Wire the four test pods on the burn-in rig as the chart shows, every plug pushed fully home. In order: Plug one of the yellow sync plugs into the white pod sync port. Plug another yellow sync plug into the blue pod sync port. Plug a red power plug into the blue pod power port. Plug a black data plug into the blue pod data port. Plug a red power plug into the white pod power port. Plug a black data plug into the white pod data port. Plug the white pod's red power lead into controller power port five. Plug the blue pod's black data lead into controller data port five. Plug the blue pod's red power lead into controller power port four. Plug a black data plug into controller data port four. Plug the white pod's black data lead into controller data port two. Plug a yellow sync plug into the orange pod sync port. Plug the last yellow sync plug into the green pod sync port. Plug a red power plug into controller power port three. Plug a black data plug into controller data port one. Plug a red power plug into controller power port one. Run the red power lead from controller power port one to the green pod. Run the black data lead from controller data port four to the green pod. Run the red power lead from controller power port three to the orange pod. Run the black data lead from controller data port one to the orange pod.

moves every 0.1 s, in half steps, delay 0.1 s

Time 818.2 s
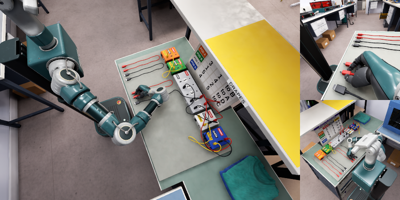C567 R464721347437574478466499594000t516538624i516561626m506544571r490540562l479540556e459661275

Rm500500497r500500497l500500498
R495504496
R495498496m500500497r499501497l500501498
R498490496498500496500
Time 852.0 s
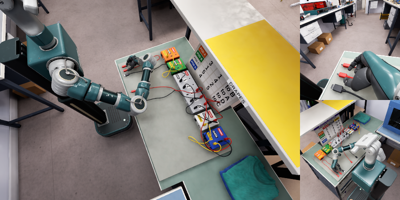C567 R445718404437574477466500594011t515528624i515566625m507543574r490540566l479539559e470676314

R485522497
R490516499
R493510499
hold
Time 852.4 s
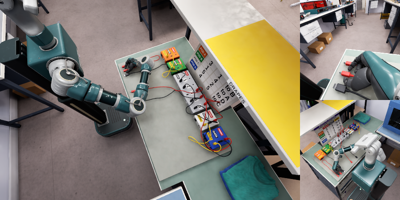C567 R443721403437574477466500594011t516528624i515566625m507543574r490540566l479539559e468678313

Rt499502500i499499500
Rt499504500i500497500
Ri500496500
R496506500t499505500i500496500
Ri500495500
Rt499506500i500494500
Rt499506500i501493500
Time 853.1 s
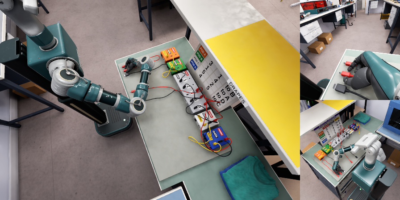C567 R443721403437574477466500594007t516531625i515563626m507543574r490540566l479539559e468678313

Rt499506499i501492499
Rt499507499i501491499
Rt499504499i501494499
Rt499508498i501491497m500500499r500500499
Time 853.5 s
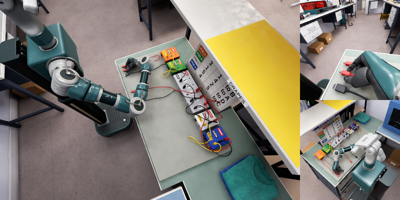C567 R443721403437574478466499594002t516534625i516559627m506543574r490540566l479539559e468678313

Rt500514495i502485494m500500497r500500497l500500498
Rt500518493i503482492
Ri503483493m500500497r500500497l501500497
Rt500517494i503482494m500500497r500500497
